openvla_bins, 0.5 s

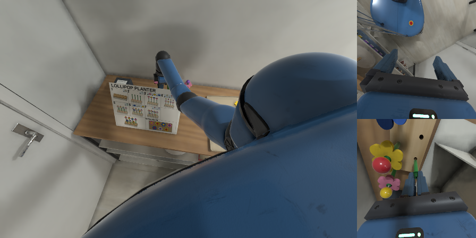R -120 -203 928, -17 53 83, 29 83 -48, 11. L -237 463 600, 0 50 87, -82 50 -29, 94. Base. Camera 864, 0 -50 -87

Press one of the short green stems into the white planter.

129 133 136 128 128 128 0 128 128 128 128 128 128 255 128 128 128
